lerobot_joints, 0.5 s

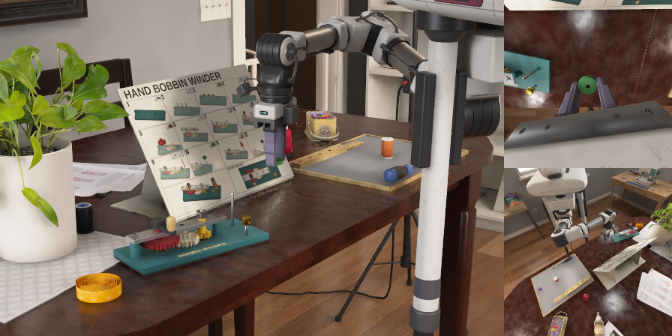R joints 2 108 -79 124 -70 89 82, 412 344 126, 2 1 -100, 67 -74 1, 33. Torso joints 661. Base. Camera -1139 999 583, 90 -35 -27, -37 -93 -1
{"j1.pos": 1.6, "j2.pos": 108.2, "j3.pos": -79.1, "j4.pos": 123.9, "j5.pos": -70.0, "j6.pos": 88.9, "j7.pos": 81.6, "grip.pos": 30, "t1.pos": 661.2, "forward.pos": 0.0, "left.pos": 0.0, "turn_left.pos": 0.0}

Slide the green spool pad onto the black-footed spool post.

{"j1.pos": -18.6, "j2.pos": 107.8, "j3.pos": -84.8, "j4.pos": 110.1, "j5.pos": -72.4, "j6.pos": 88.8, "j7.pos": 87.8, "grip.pos": 0, "t1.pos": 661.3, "forward.pos": -0.1, "left.pos": 0.0, "turn_left.pos": 0.0}
